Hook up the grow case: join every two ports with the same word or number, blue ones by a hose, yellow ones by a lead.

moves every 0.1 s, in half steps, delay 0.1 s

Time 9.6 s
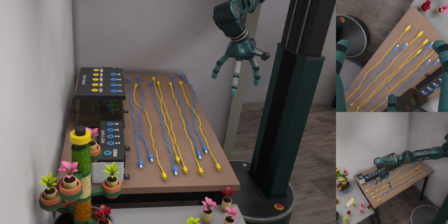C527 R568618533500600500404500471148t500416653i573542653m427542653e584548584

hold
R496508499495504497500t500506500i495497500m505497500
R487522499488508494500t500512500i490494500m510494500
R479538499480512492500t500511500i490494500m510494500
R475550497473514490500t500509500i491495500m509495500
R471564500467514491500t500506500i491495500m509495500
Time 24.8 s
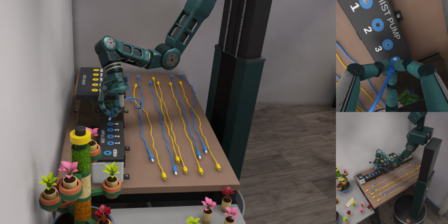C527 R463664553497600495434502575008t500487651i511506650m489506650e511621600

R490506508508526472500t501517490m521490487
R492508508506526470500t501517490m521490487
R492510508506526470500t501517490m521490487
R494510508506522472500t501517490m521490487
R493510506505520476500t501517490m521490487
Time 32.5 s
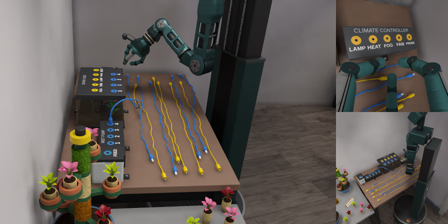C527 R468655674449574543551486585027t500478653i519511653m481511653e550634621

R501560576531524499500
R499560568530526497500
R499560560528526496500
R498560554526526496500
R496560544522520497500
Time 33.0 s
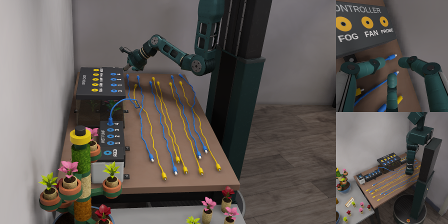C527 R468670693463560571567465565027t500478653i519511653m481511653e551634620

R495552532516514498500
R495540522508510498500
R497530513504506499500
R499520506
hold
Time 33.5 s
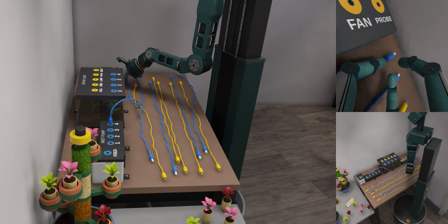C527 R468681700472553580573458554027t500478653i519511653m481511653e548634623

hold
hold
R492504512
R487508525
R485512534
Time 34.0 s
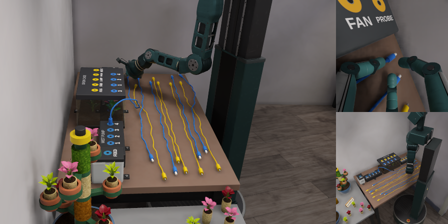C527 R467682702472553580573458554027t500478653i519511653m481511653e547634623

R487514534
R490516529
R493518524
R497518515
R500516508
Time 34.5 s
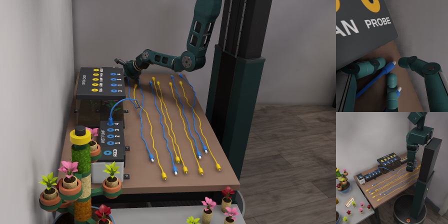C527 R464686710472553580573458554027t500478653i519511653m481511653e541633629

hold
R502508500500500498500
hold
Rt500502501i497498500m502499501
Rt500504501i495497500m504498501
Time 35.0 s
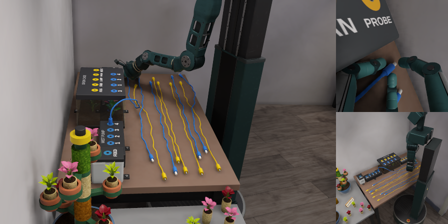C527 R464687710472552580573458554026t500479652i519511653m482511652e540633630

Rt500504500m504498500
Rt500503499i495497498m504498498
Rt500507497i491495495m509495495
Rt500510496i487493493m513492493
Rt500509496
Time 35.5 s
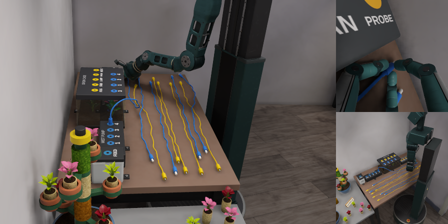C527 R464687710472553580573457554011t500485652i509505650m487508651e540633630

Rt500509496
hold
R500498500
R500492500
R503480497499500504500t500507497i500500501m510494495
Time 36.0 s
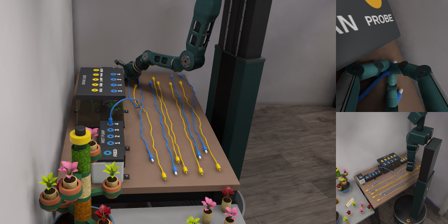C527 R464687710472553580573457554005t500485651i503502646m487507652e540633630

R506466490499498513500t500505497i502501501m508495496
R510458481497496521500
R516454470494494530500m508495496
R516454462494496536500t500503499i504502502m504497498
R510460453495500540500t500504499i502501502m505497498
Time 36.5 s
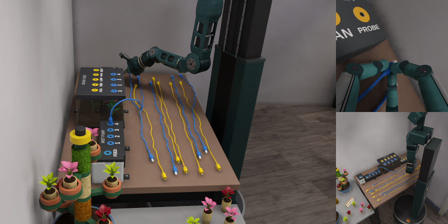C527 R467678706461550577577473557007t500485651i505503647m487507652e546634625

R502468446494502538500t500506498i500500501m507496497
R495478440492506537500t500507497i498499499m508495496
R490486439487510536500t500508496i496498497m510494494
R485496442486512536500t500507497i498499498m508495495
R483502451485512532500t500505498i501501500m507495496
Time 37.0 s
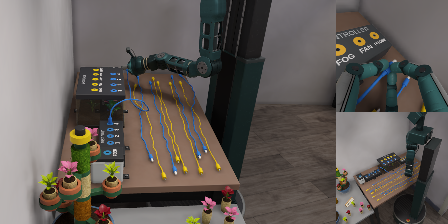C527 R466671691449542576584505554006t500485651i504502647m487507652e557633614

R483506459482514529500t500504498i503502502m505496497
R483510469481514523500t500503499i504502503m504497498
R485512479485510516500i503502502m504497498
R488510490492506510500m504497498
Rt500504498m504497498
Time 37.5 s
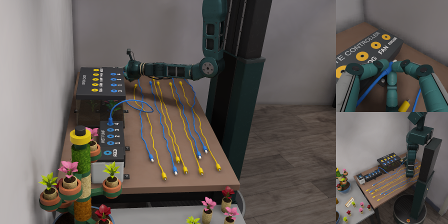C527 R462673682449542575586529542009t500484652i508504650m487507652e561633615

R498500498498500500500
R500498500
hold
hold
R494506499t500502499i501501500m502497498
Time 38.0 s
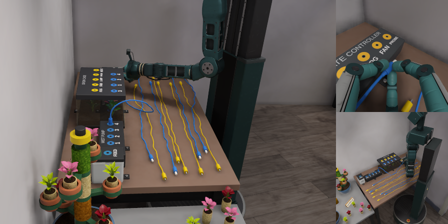C527 R461674682449543575586530541010t500485652i508505650m487508652e560633615

R488510501i502501501m502498499
R486510501m502498499
R490508500m502498499
R493508497m502497498
R491508498
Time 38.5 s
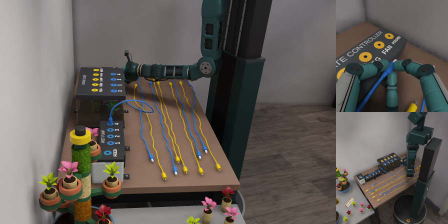C527 R459675682450543575586530541011t500485651i510506650m486508652e558633617

R491508498t500501500i501501500m502498499
R492506500m502498499
R492504500t500500501m502498500
Ri499500500m501499500
Rm502499499
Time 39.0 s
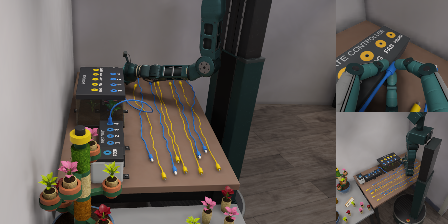C527 R458677682450543575586530541013t500486652i513508651m486508652e557633618

Ri499499500
hold
Rt500499500
hold
hold
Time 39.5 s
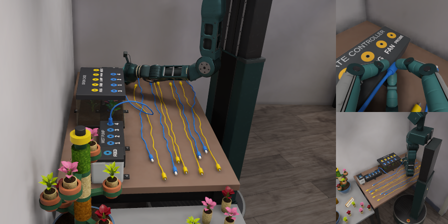C527 R458677682450543575586530541014t500485652i514508652m487508652e557633618

hold
hold
hold
R504494501t500503499i495497498m504498499
R511488502t500510495i486492492m513492493
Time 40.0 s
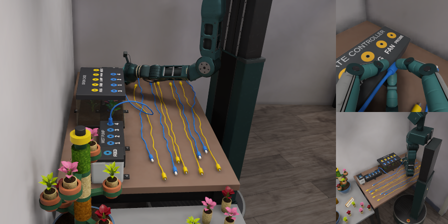C527 R458677682449543575586530541014t500485652i514508652m487508652e557633618

R515478501500498502500t500518490i476486484m523487484
R514468497500494502500t500518489i474485481m525485481
R512452491498488502500t500515491i477487483m523487483
R511436483495482503500t500514492i477487484
R506424470488474503500
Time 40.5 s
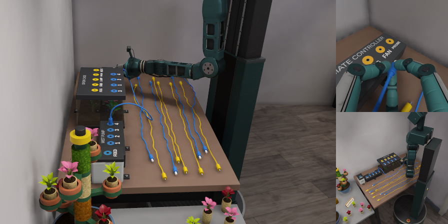C527 R461668681444542571583532546008t500489650i511507651m488507651e561633614

R500416455484470500500m523487484
R495416442479472497500t500516490i474486480m526485480
R491424432474474494500t500519488i471484477m529483477
R488432427471478490500t500521486i469482473m532482473
R488444427470480486500m532482473
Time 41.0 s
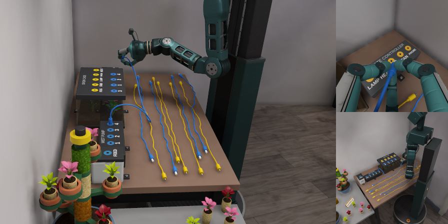C527 R460648666431554547571539558008t500490650i511506651m489507651e565631610

R486454429469482482500t500518489i471484477m530483477
R487464433471484480500t500519488i470484476m531483475
R488472439470486478500t500520487i468483474m532482473
R491478443472488477500t500518489i471484477m529484476
R490484447472488476500t500515491i474486480m527486480
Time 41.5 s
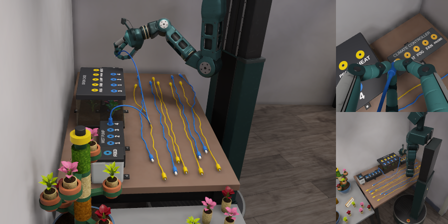C527 R457638648437575521570542558007t500490649i511506651m489507651e558633617

R491490451473488473500t500512493i477488484m524487483
R490494457475488473500t500514492i475487482m525486481
R491498461475488473500t500513493i476488483m524487483
R494500464475488473500i476488484m524487483
R495502468477488470500i476488484m524487483
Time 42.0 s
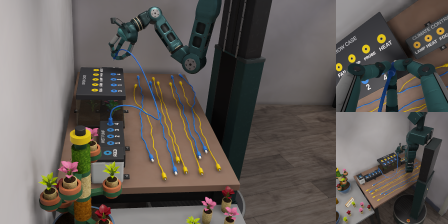C527 R456637636456590498573537557008t500489650i511507651m489507651e542633625

R494506473479486470500i476488484m524488483
R492508475479486470500i476488484m524488483
R493510479481488471500i476488483m524488483
R496512480481488471500t500513493i476489483m524488483
R496518482481486471500i476489483m524488483
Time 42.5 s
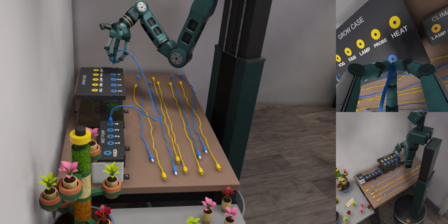C527 R455639628483596477575528560008t500489650i511507651m489507651e527630631

R496524484483486471500i476489483m524488483
R495524489487490478500i476489483m524488483
R497520495493494487500i476489483m524488483
R500512498i476489483m524488483
R502504500i476489483m524488483
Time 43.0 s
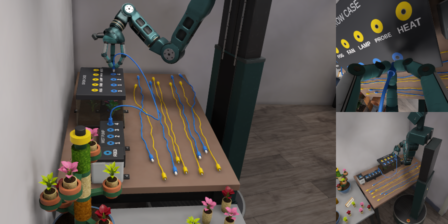C527 R455644625504594466574520564008t500489650i511507651m489507651e519627634

Ri476489483m524488483
Ri476489483m525488483
Ri476489483m525488483
R498502500500500498500t500514492i474488482m526487481
R496506501499498496500t500515492i473488481m527486480
R494508499501496494500i473487480m527486479
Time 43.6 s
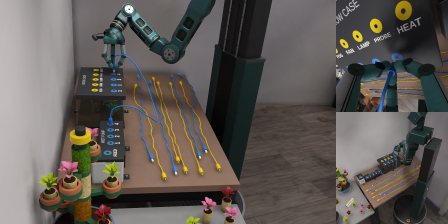C527 R455645625504594466575520564008t500489650i511507651m489507651e519627634

R498508498i473487480m528486479
R502508498i472488480m528486479
R505508497i472488480m528486479
R505508497i472488480m528486479
R502512500502500500500i472488480m528486479
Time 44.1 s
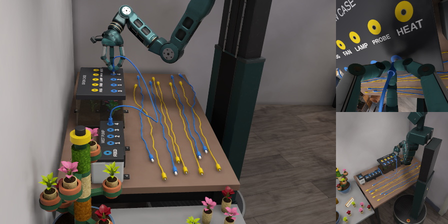C527 R455647625507594466574518565008t500489650i511506651m489507651e518627634

R500518500504500499500t500516490i471487478m529485477
R502524498506500501500t500519488i468485474m532484473
R503530497508500500500t500522486i465483471m535482470
R503536495t500525483i466481470
R503542495
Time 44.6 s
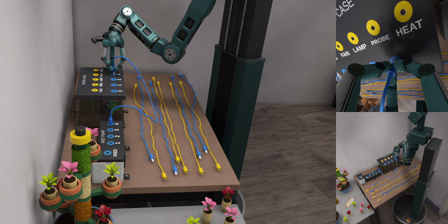C527 R455648625505595470574517565007t500490649i511506650m489506649e519627633

R505542495
R505538495
R505524495
R503514497
R503512497
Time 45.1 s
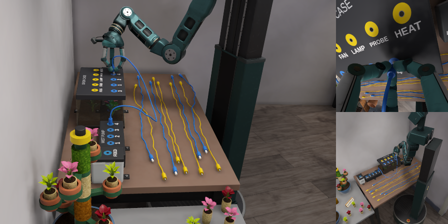C527 R455648625505595471574517566006t500490649i510506649m489506649e519627633

R503512497502500498500
hold
hold
hold
R503518495498500498500t500526481i466480469m536479468
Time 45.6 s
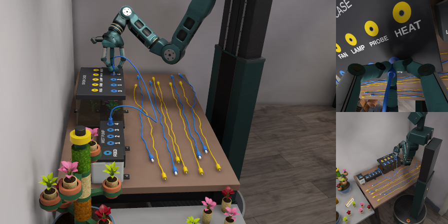C527 R455648625506596471574515566006t500490649i510506649m489506649e519627633

R505522495t500527480i465480467m537479466
R507528494t500528480i464479467
R506534492502500498500
R506538492
R506544492
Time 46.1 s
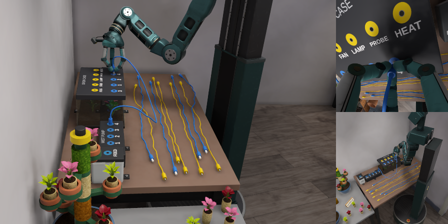C527 R455648625504595471574517565006t500490649i510506649m489506649e519627633

R508546492
R508542492
R506528492
R507512494
R505510495
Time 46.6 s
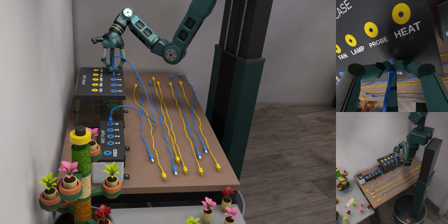C527 R455649625504596471574517565006t500490649i510506649m489506648e519627633

R505512495
hold
hold
hold
R505518493
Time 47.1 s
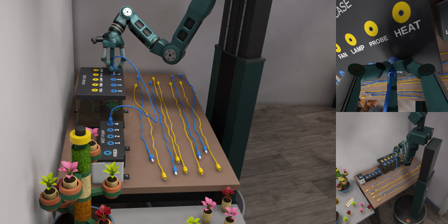C527 R455648625505596471574516566006t500490649i510506649m489506649e519627633

R506522492497500497500
R508528492499500496500
R508536490
R508542490
R510548490501498496500
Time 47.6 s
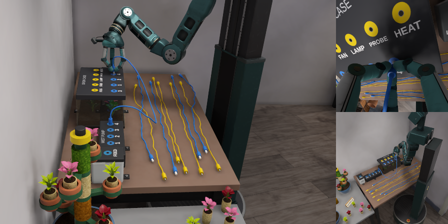C527 R455649625504596471574517565006t500490649i510506649m489506649e519627633

R510550490
R510546490
R508528490
R508512492m536479469
R506510492
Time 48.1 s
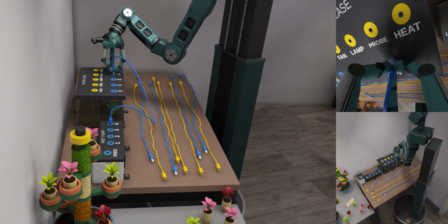C527 R455649625504596471574516566006t500490649i510506649m489506648e519627633

R506510492
hold
hold
Rm537479466
R503512495
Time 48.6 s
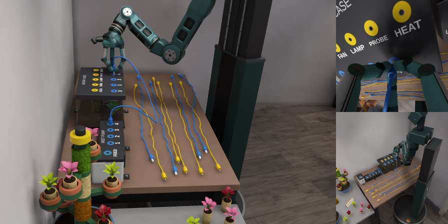C527 R455648625505596472574515566006t500490649i510506649m489507649e519627633

R502506498
R500502500t500527480i465480468m536479467
Rt500519488i473484480m528484479
R500502498502500500500t500504498i491495496m510494496
R503498497513500503500t500494503i504502503m498501503
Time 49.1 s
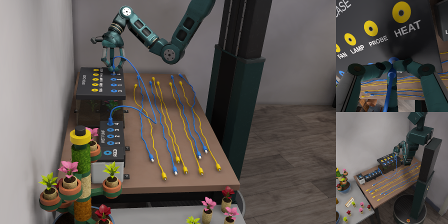C527 R455648625506596472574515566007t500490649i510506649m489507649e519627633

R505496495524500505500t500493503i505503503m496502503
Rt500493503i505503503
R500500498506500501500t500497501
Ri501500500
hold
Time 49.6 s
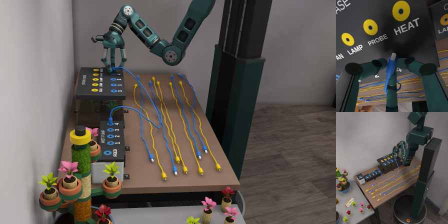C527 R455648625504598483573509567019t500482653i516509653m485509653e519628631

Rt500501500
hold
hold
R498498498
R496496499t500503500i499499500m502499500
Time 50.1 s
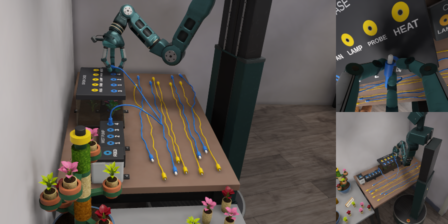C527 R455648625504598483573509567018t500483653i515509652m485509653e519628631

Rt500506500i496497500m505497500
Rt500506500
R500500500t500506500i495497500m506497500
Rt500506500i495497500m506497500
Rt500506499i495497500m506497499
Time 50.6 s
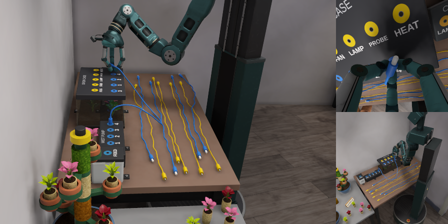C527 R455647625504598483573509567007t500489653i511507653m489506653e519627631

Rt500507499i495497500m506496499
R502500500t500507499i495497499m506496499
R504502499t500507499i494496499m507496499
R504508499502500500500i493496498m507496498
R504514499504500501500t500508496i493496496m509495495
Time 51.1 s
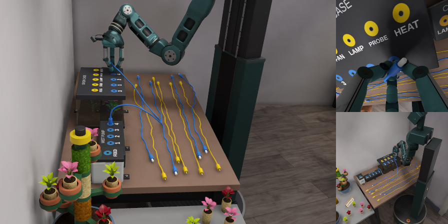C527 R455647625504598483573509567000t500493655i508504654m493504655e519627631

R502516500t500520489i479488485m523487484
R502516500502500502500t500525485i473485480m529484478
R502516500t500522487i477487483m525485481
R502518498t500523486i476486482m526485480
R500520498t500526484i472484478m530483476
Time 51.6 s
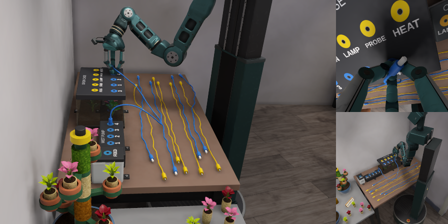C527 R456650625503599485573508568000t500494655i506503654m494503655e521628630

R500520498502500498500t500529480i468482473m534481471
R498510500t500532477i465480468m537479466
R498496500t500535474i463479463m539477461
R498492500t500537471i460477458m542476456
R498492500t500536472i461478460m541476458
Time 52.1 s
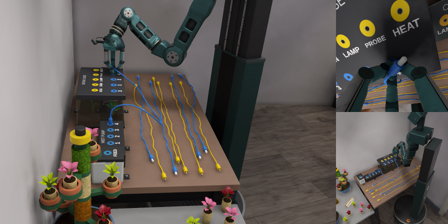C527 R455650625504599486573507568000t500495654i506503653m495503654e521628630

Rt500531479i467481470m536479468
Rt500525484i473484478m529483476
Rt500521488i478487484m524486482
hold
R492502502
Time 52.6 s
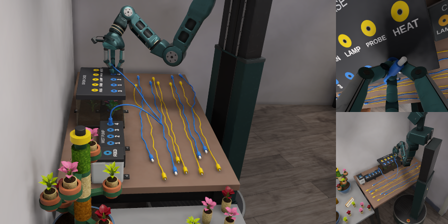C527 R455649625503599485573507568000t500494655i506503654m494503655e520628630

R482502504
R474502504
R470502503
R466502504t500522487i477487483m525485481
R466500504
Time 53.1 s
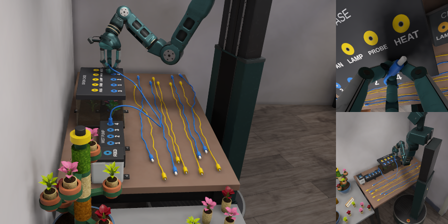C527 R451650626504599485573507568000t500494655i506503654m494503655e517627631

R470500505
R476500503
R484502504t500513491i485491488m517490487
R494500501t500492497i505503497m496502496
R500500500t500476499i522512499m478512498
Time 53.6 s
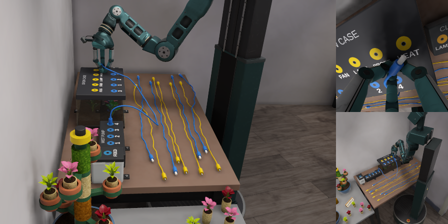C527 R444650626504599485573507568000t500494655i506503654m494503655e511624632

Rt500473499i524514500m475514499
Rt500479500
hold
Ri506503501
Ri505503501
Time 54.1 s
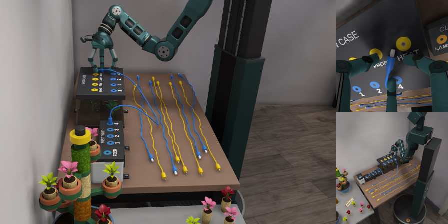C527 R444650626503599485573508568051t500465653i528516652m470517652e511624632

R500496500
R500488500i505503501
R498488500i503502500
Ri499500500
Ri498499500
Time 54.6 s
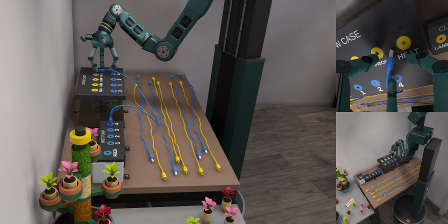C527 R444648626503599486573507568056t500465653i533519653m469518652e511624632

hold
hold
R502488498505492505500
R505476495512484510500
R506476490518480514500
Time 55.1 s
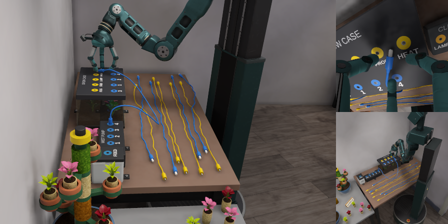C527 R444647626503599487572507569055t500465653i531518653m469518652e510624632

R508484490520476516500
R510490490520474516500
R510492490520474516500t500503500i497498500m502499500
R510494490520474516500t500509500i492496500m507496500
R510494492520474516500t500512500i489494500m510494500
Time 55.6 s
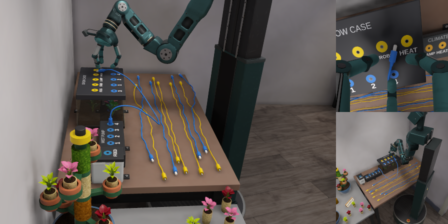C527 R445643624489599503555504583054t500465653i531518653m469518652e513625628

R510494492520474518500t500505500i491495500m510494500
R510496492520474518500t500505500m504498500
R510498492520474516500t500502499i498499499
R511498493522474516500t500509497i491495496m508496496
R511498493522474516500t500501500i499500500m502499500
